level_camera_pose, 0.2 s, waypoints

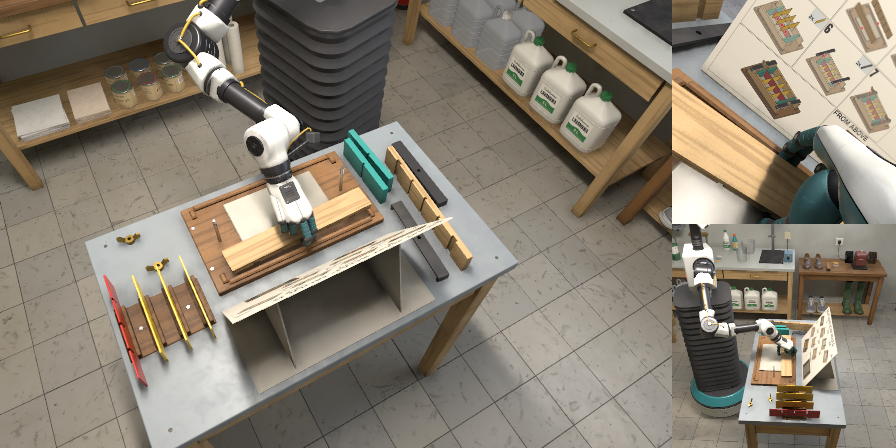R -48 930 619, 0 100 0, 52 0 -85, 63, tips 14 6 124, 23 83 125, 6 84 125, -10 40 66, -21 39 59. Base. Camera 970, 3 83 56, 100 -4 0
R488733405500600500552500415063t500500500i500500500m500500500r500500500l500500500 B500500500

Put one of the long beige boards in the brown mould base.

R488733405500600500552500415044t501506500i500498500m500495500
